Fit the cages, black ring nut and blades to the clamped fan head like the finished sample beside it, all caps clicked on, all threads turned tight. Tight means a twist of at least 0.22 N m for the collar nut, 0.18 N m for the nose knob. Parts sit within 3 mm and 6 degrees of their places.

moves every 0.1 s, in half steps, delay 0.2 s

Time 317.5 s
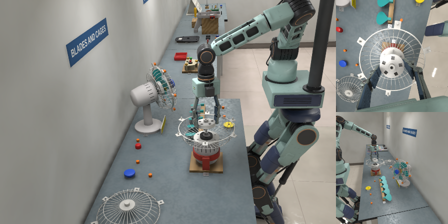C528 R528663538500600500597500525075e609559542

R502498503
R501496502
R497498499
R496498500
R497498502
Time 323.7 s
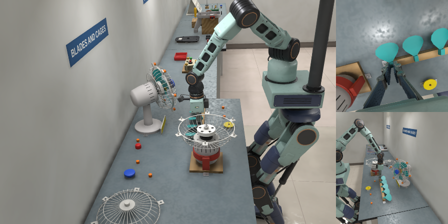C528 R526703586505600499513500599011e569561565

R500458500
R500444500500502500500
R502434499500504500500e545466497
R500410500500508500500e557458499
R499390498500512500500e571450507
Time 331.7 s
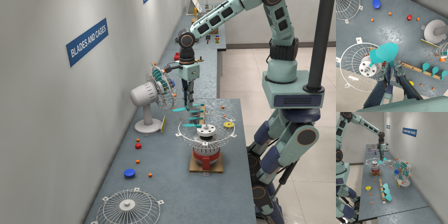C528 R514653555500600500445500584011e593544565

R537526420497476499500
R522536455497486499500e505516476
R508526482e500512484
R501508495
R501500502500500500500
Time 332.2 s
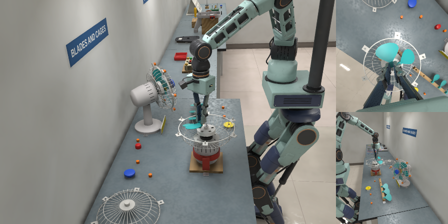C528 R524659533500600500428500570011e597547558

hold
R500502500
R500510500502502499500
R499518503
R498522501502502499500
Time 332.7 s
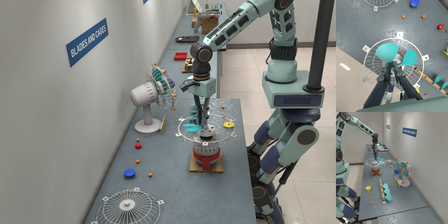C528 R524660533500600500428500570011e596548558

R500522500
R500522500500498500500
R500518500
R500512500
hold
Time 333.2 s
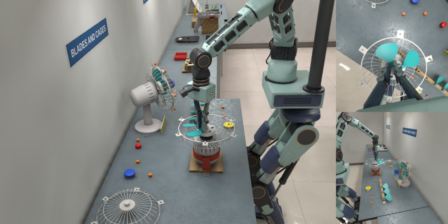C528 R524665533501600501428500570011e594550556

hold
R502502499500500500510
R502502499500500500507
hold
hold
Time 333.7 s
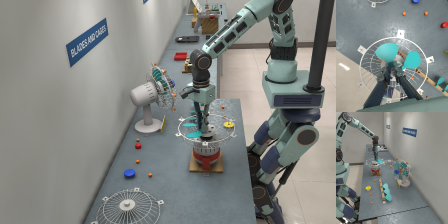C528 R524666533501600501428500570015e594550556

R501488502
R501464506
R514454529500506500527
R534466566499516498500
R549478594499524498500e539452551
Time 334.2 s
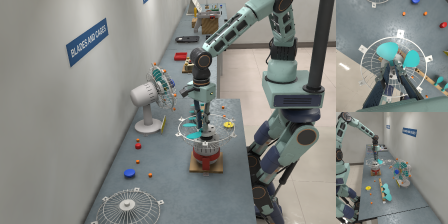C528 R525661534501600501429500570018e597546559

R554482608501528497500
R554488608501530497500
R549494611501530497500
R542506615502530499500
R530520614503532498500e503486533
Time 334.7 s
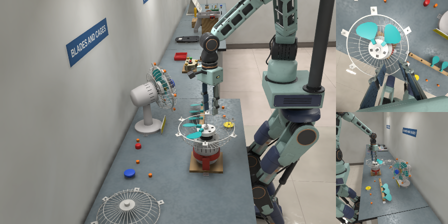C528 R538656561502600499447502585045e606534577

R515538612502532496500e478502506
R497554606502532496500
R485564601502530496500
R478574597503528498500
R473578588502528499500
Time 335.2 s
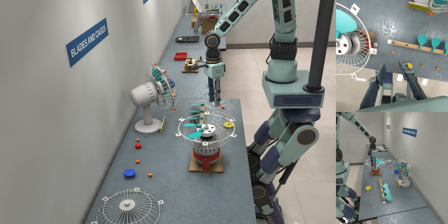C528 R542666591504600499475502597045e597535580

R470580587502528499500
R469576585502528499500e400560512
R472576586502528499500
R476568577502524499500
R481552558503518501500
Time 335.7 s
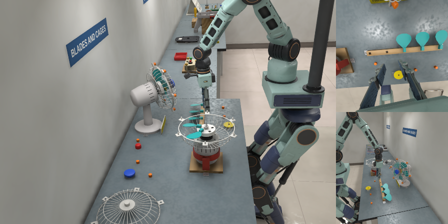C528 R534687615506600499502501600045e569550583

R488530535501512502500
R495512515
hold
hold
hold
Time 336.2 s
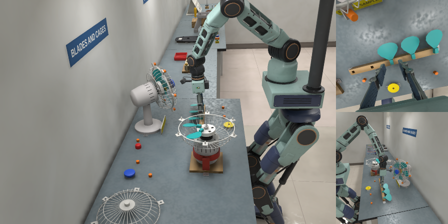C528 R530697626507600498514501599045e560557588

hold
R502512499502500499479
R502522499
R502528499
R502524499498498501467
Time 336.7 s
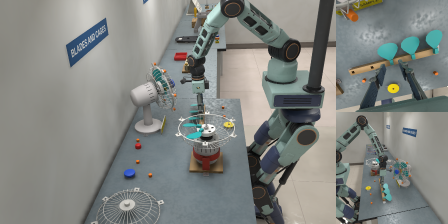C528 R531699626507600499514500599038e559558588

R502516499
R500506500500500500500
hold
R500500500501500502500
R500496500501500509500
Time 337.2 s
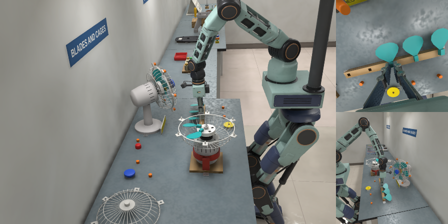C528 R531703626507600499513500599011e557560589

R502488499501500513500e519474509
R502472499501500509500e526472496
R501458497501502502500e530472487
R505450485502510499500e539468475
R515444470500520500500e552464462
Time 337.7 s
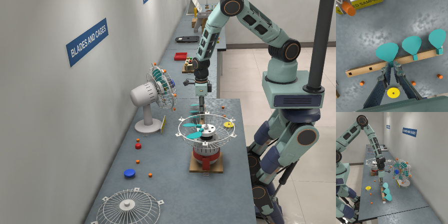C528 R531699626499600500513500599011e562554590

R524432446500532500500
R532420428500544500500
R536418423502550499500
R537418420499552498500
R534420420499550498500e614456489
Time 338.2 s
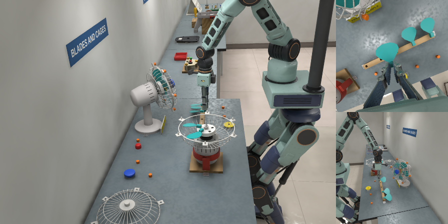C528 R537680613499600500541500591011e585542577

R533420418499552498500e613450526
R526424410499556498500e598460533
R514432401500558500500
R493448390500560500500
R479468385500562500500
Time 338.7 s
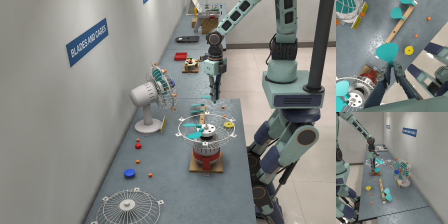C528 R546659590500600500579500561011e613532578

R462486383499560498500
R450500383497556499500
R444510389498552501500
R443514395498550501500e474570420
R459526422497536502500e477556441
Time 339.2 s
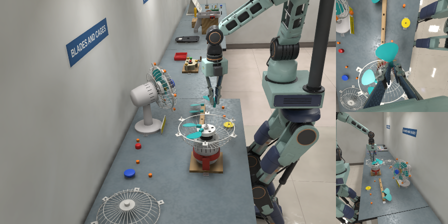C528 R537653559501600501599499510011e614545555

R474536452497522502500
R488528479497510502500
R496512493498504501500
hold
R500500500
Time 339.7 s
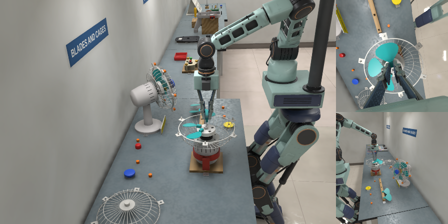C528 R530659545500600500599500486011e610554546

hold
R498508501498502501500
R499516503496504500500
R499520503496502500500
R500520500
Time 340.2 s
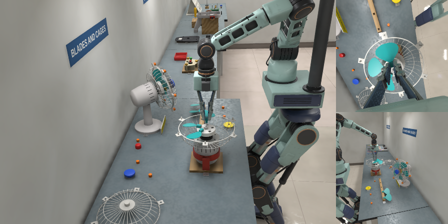C528 R530660545500600499599500485011e609554546

R500520500
R500522500500496500500
R500514500
hold
hold
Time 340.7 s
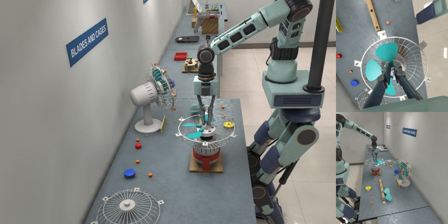C528 R530666545500600497599500486011e607555545

R500502500501500502510
R500502500501500502507
R500502500500500500500
hold
R499490503
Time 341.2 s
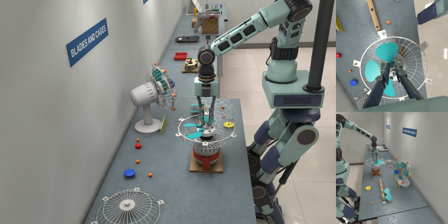C528 R530666545499600497599500486018e607556545

R499468505
R496454525500492500527
R493462567502474499500
R487476605502458499500e473464548
R487484619501454497500e464466554
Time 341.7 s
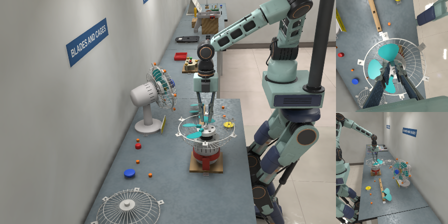C528 R529660549499600497600500492024e607550551

R489488623501452497500e460466558
R490494622501450497500e460472558
R492504625502448499500e456478559
R498520622502448499500e452486556
R502534617499448498500e447494552
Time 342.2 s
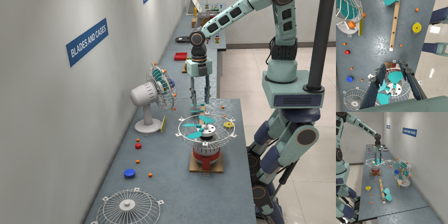C528 R526656582502600497593499536045e596542567

R506550613499448498500
R510562608502450499500
R516570598502452499500
R518574594499452498500
R518576594499452498500e428528556
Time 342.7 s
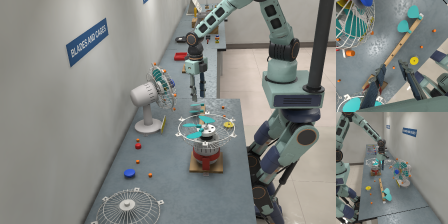C528 R527669612504600498566499575045e579543581

R517576592500452500500e432534561
R518576589500454500500e436536572
R517572588499456498500e442538578
R512556567497466499500e457530565
R509536543498476501500
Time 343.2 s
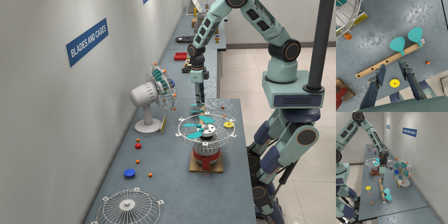C528 R532690638506600499528499596045e561552600

R503516521
hold
hold
hold
R503512501502500499479
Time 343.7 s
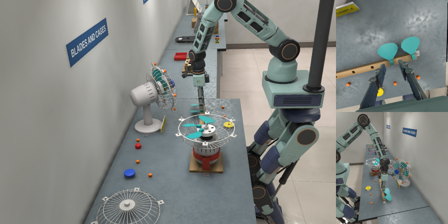C528 R533697646506600499514501599045e557555606

R503524501
R502528499
R502524499498500501468
R503514501
R500506500
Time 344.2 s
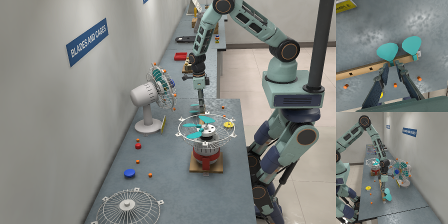C528 R533702646507600499514500599022e555558608

hold
R500500500501500502500
R500496500502500508500
R502488499503500512500
R502470499501500509500
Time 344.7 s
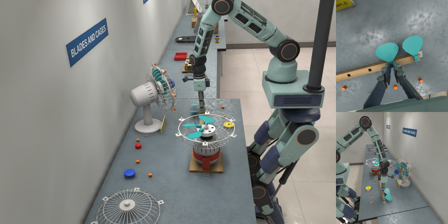C528 R534703646505600499514500599011e556557610

R500456496499496503500
R496448477500486500500
R493444453502472499500
R488432424501454497500
R484426405499442498500e568456442
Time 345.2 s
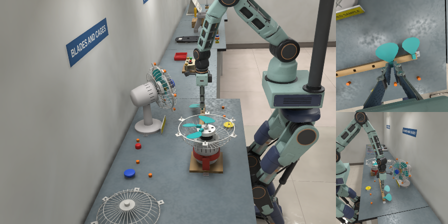C528 R533692642499600500506500600011e566547605

R483422396499436498500
R484422394500434500500
R481422393500434500500
R484424394499434498500
R485430391499434498500
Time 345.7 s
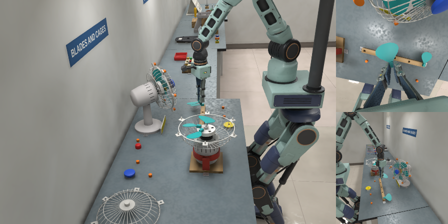C528 R529672616499600500452499588011e586535594

R487434383499432498500
R494448379500432500500
R497462372500430500500e522498478
R503478371499432498500e508504470
R509490365499432498500e499510466
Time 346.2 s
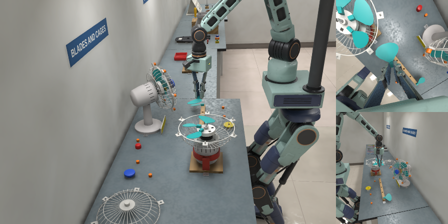C528 R527655585500600501409499542011e597532591

R511502368497436499500e494512462
R515510368497436499500
R515512368498436501500
R515514380498440501500
R509524413498458501500
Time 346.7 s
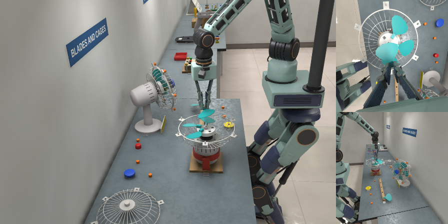C528 R530654549500600501402501480011e594536580

R505534449497476499500
R502524480497490499500
hold
hold
R500500500500500500500
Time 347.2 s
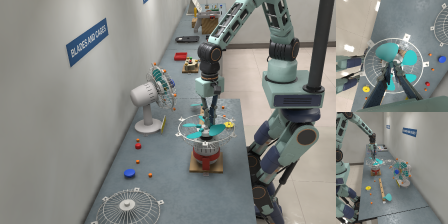C528 R532660532500600500412500453011e591540574

R500502500
R501510502503502501500
R499518503504502502500
R498522501
R500520500
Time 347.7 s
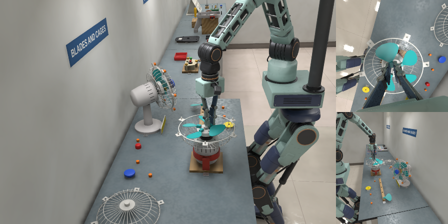C528 R532661532500600501411500454011e591541573

R501522502
R501520502500498500500
R500512500
hold
hold
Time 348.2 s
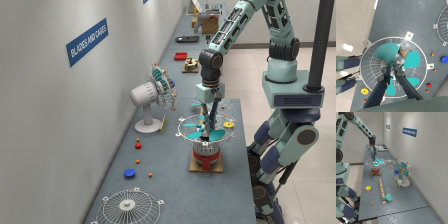C528 R532666532499600502412500453011e589542571

R500502500500500500510
R500502500500500500507
hold
hold
R499486503
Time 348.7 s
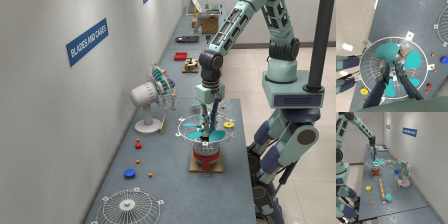C528 R532666532499600502412500453018e589542571

R500464507500502500500
R496456537500516500527e521478525
R489468581500536500500e521474536
R485480613499548498500e515474545
R484486623499552498500
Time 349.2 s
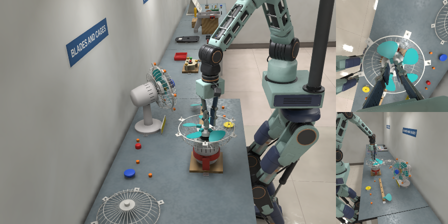C528 R531660538499600502408500460021e593538576

R483488626499554498500
R483488626501556497500
R485490629502556499500
R487496628502556499500
R491506623502554499500
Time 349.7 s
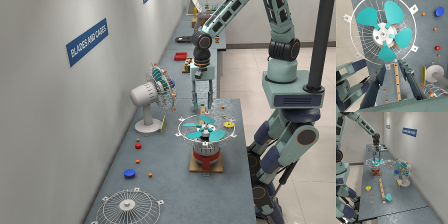C528 R527656572501600501401501510045e594533589

R496516623501556497500e483504515
R503528624502558499500
R507542619503556498500
R512552616503556498500
R516562611503556498500
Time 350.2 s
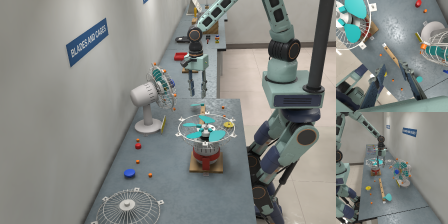C528 R526660605503600500420502560045e588534595

R520564604502552499500
R521566603503552498500
R521568606503554498500e431542529
R520566604503554498500e432548538
R519564603503552498500e436550549
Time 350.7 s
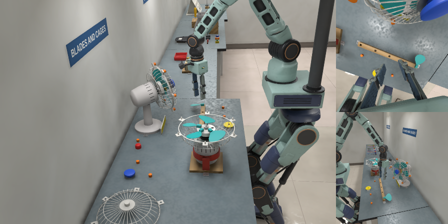C528 R530678635505600499461503592045e571543602

R520566602504552500500e440554556
R518558589504546500500e450550553
R513544569503534501500e463542543
R509528546502522499500e478528529
R504510519502510499500e493510511
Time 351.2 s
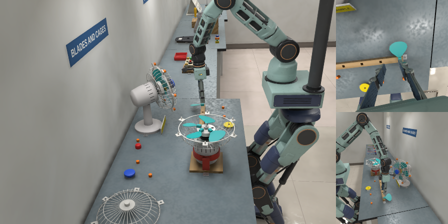C528 R535695662507600499507501600045e556557616

hold
hold
hold
R500512500501498502479
R502522499
